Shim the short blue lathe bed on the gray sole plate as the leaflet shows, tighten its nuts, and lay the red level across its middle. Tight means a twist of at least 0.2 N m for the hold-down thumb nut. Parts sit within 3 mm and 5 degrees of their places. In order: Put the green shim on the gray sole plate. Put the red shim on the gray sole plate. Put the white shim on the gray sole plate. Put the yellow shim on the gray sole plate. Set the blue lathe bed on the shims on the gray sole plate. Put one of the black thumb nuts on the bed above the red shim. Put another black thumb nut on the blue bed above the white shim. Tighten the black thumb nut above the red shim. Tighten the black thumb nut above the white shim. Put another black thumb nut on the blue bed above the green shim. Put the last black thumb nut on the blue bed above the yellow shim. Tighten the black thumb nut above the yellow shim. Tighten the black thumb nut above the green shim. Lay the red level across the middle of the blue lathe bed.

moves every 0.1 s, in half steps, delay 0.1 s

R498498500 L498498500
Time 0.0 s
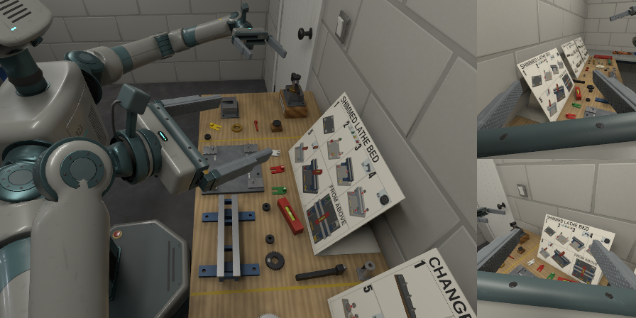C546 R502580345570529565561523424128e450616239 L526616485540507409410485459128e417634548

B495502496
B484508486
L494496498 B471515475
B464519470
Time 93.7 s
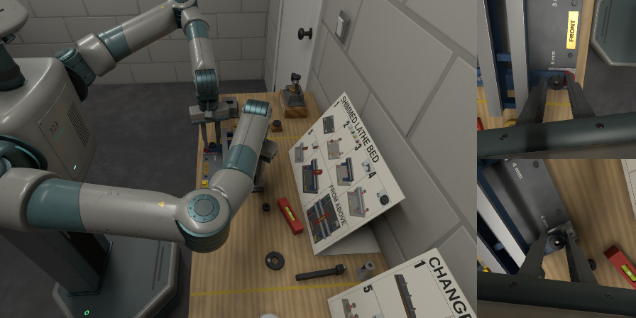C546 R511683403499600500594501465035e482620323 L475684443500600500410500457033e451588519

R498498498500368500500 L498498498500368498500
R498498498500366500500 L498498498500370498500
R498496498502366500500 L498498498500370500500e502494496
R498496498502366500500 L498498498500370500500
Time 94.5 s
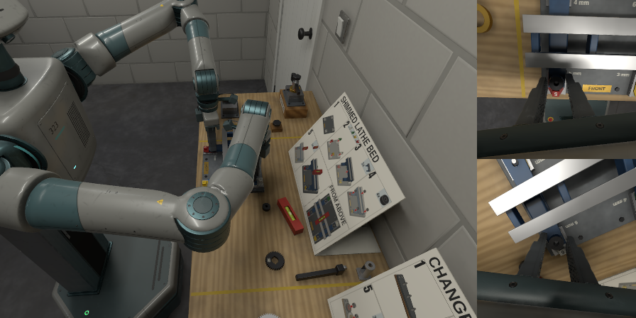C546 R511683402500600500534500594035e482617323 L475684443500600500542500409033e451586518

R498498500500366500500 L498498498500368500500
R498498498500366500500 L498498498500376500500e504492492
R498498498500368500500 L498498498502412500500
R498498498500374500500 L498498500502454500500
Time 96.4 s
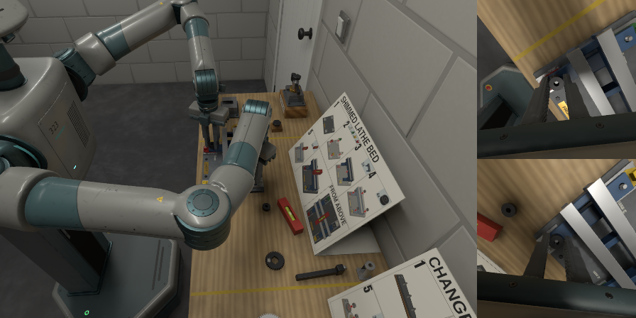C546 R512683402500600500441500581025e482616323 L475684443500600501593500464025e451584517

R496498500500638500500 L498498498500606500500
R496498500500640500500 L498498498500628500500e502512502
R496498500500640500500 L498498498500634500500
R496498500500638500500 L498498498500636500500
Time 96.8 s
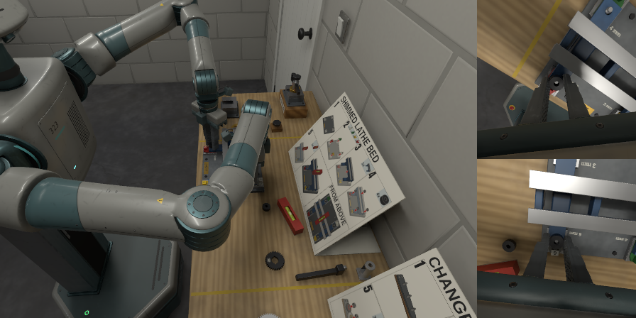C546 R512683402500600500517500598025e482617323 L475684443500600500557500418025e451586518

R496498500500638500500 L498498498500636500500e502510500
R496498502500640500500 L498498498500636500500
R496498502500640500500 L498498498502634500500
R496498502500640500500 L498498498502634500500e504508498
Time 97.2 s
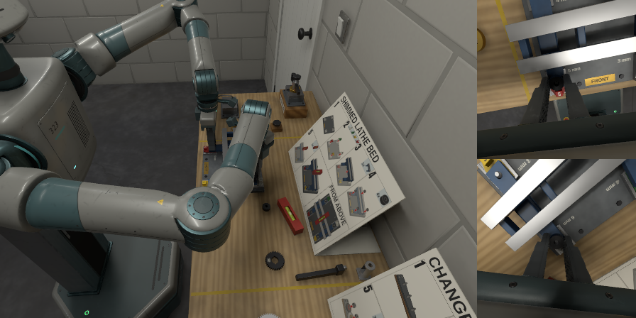C546 R512683402500600500584500555025e482618323 L475684443500600500480500402025e451587519

R496498502500640500500 L498498498502636500500
R496498502502640500500 L498498498500636502500
R496498502502640500500 L498498498500636500500e502506498
R496498502502638500500 L498498498500634500500
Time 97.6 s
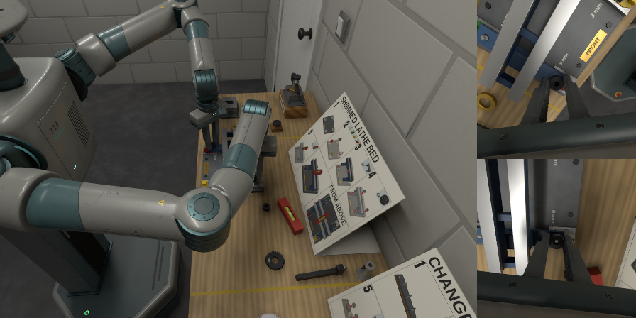C546 R512683402500600499597500476025e482620323 L475684443500600500416500446025e451589519

R496498502500638500500 L498498498500636500500
R498498502500638500500 L498498498500636500500
R498498502500640500500 L498498498500636500500e502508500
R498498502500640500500 L498498498500634500500
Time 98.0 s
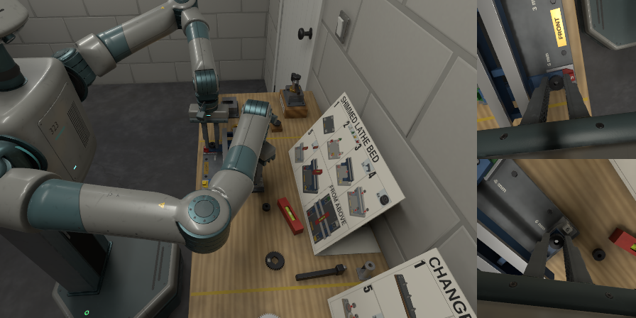C546 R512683402499600499549500413025e482621323 L475684443500600500403500523025e451590520

R498498500500616498500 L498498498502634500500
R498498500500572498500 L498498498502636500500e504508498
L498498498502612500500
L498498498500570502500
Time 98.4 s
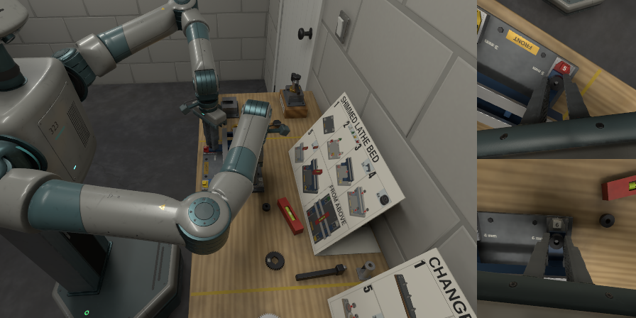C546 R512684402500600500491500400025e481622323 L475684443501600500448500586025e451591520

hold
hold
hold
hold
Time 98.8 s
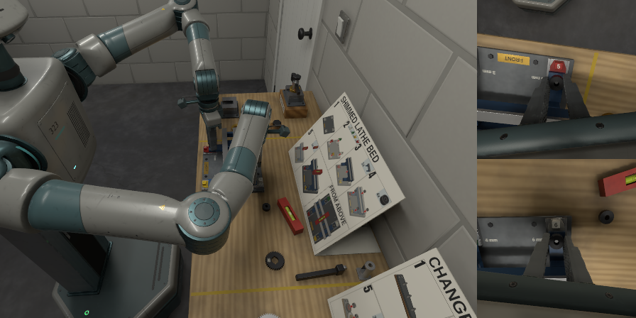C546 R512684402500600500489500401025e481622323 L475684443500600500467500594025e451591520

hold
R498498500500516500500 L498498498500516500500
R498498500500532500500 L498498498500532500500
R498498500500546500500e500498502 L498498498500544500500
R498498500500548500500 L498498498500548500500
R498498500500550500500 L498498498500548500500e502500498
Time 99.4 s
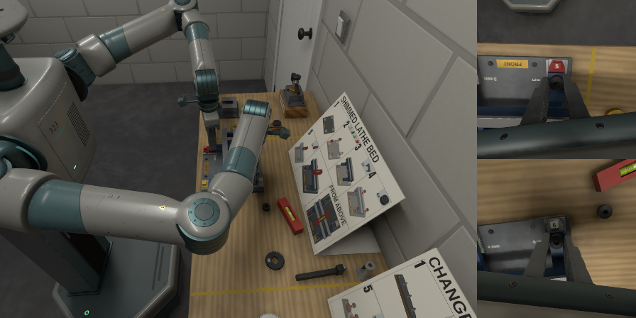C546 R512684402500600500472500404025e481622323 L475684443500600500484500599025e451592520

R498498500500550500500 L498498498500548500500
R498498500500550500500 L498498498500548500500
R498498500500548500500 L498498498500546500500
R498498500500538500500 L498498498500538500500
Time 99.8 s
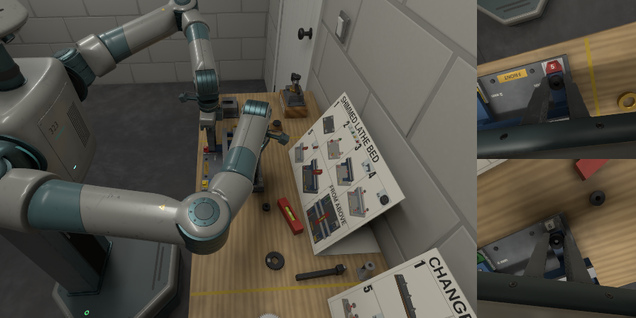C546 R512684402500600500446500416025e481622323 L475684443500600500512500599025e451592520

R498498500500528500500 L498498498500528500500
R498498500500522500500 L498498498500520500500
R498498498500494500500 L498498498500494500500
hold
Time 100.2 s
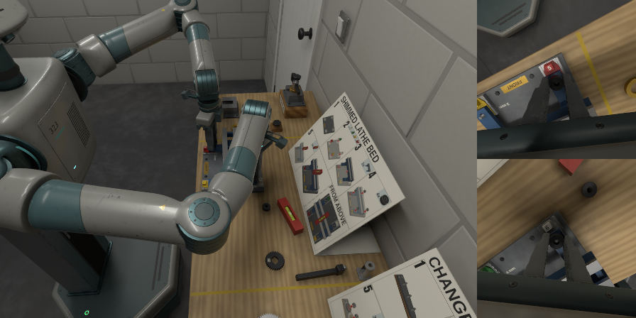C546 R512684402500600500433499426025e481623323 L475684443500600500529500596025e451592520

hold
hold
hold
L498498498500514500500
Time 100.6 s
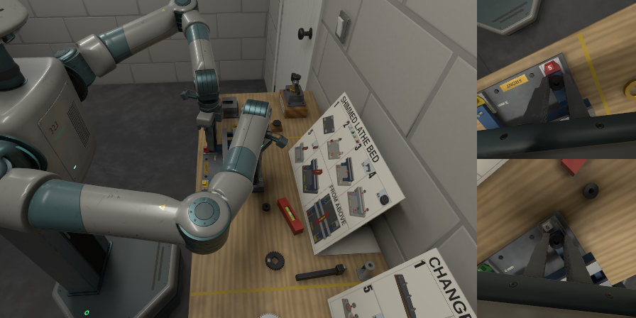C546 R511684402500600500438499422025e481623323 L475684443500600500523500597025e451592520

L498498498500532500500
L498498498500546500500
L498498498500548500500e502500498
L498498498500540500500
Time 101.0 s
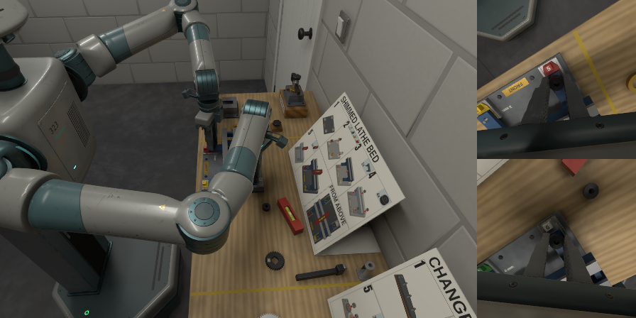C546 R511684402500600500438499422025e481623323 L475684443500600500540500592024e451593520

L498498498500530500500
L498498498500492500500
hold
hold
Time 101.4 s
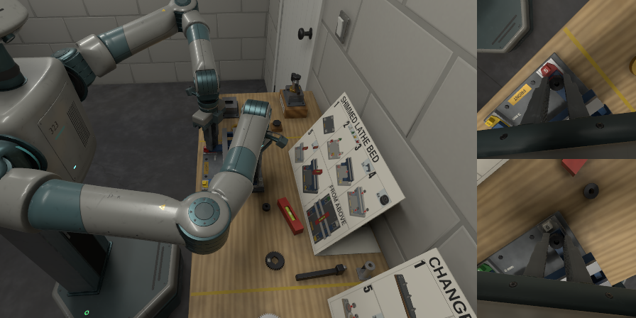C546 R511684402500600500438499422025e481623323 L475684443499600500549500587024e451592520

hold
hold
R498498498500516500500 L498498498500510500500
R498498498500532500500 L498498498500522500500
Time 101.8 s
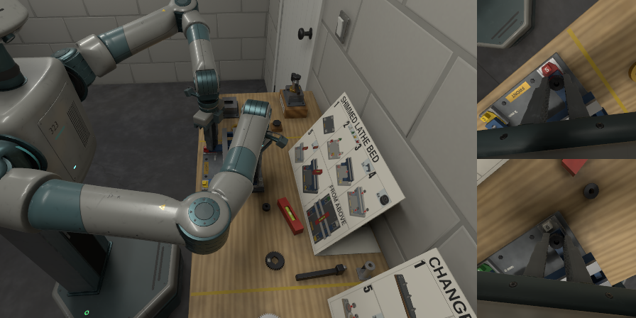C546 R511684402500600500438499422025e481623323 L475684443499600500545500589024e451592520

R498498498500546500500 L498498498500534500500
R498498498500546500500 L498498498500536500500
R498498498500538500500 L498498498500530500500
R498498498500528500500 L498498498500522500500
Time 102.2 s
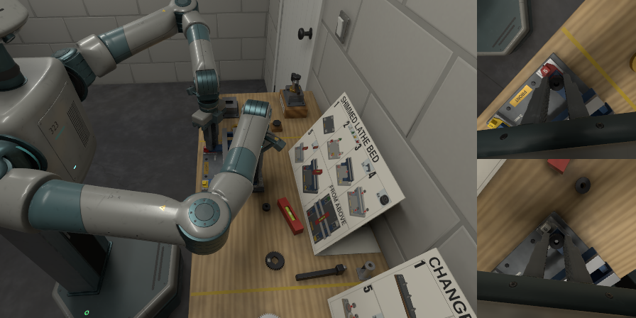C546 R512684402499600500421499439025e481623323 L475684443499600500560500580024e451593520

R498498498500520500500 L498498498500518500500
R498498498500518500500 L498498498500516500500
R498498498500516500500 L498498498500514500500
R498498498500516500500 L498498498500512500500
